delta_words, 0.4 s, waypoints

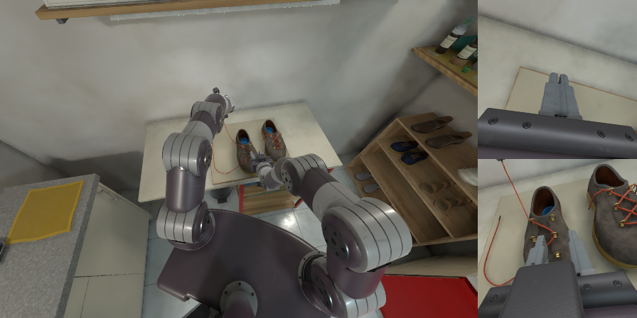R 86 722 485, -18 44 88, 98 1 20, 34. L -101 684 748, -20 76 61, 95 1 31, 3. Base. Camera 1748, 0 84 54, 100 0 0

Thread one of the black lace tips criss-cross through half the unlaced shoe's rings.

R right 32 up 43 near 13 tipaway 4 tipleft 1 open 22 L right 35 down 77 tipnear 5 cw 6 tipright 2 close 2 B500500500
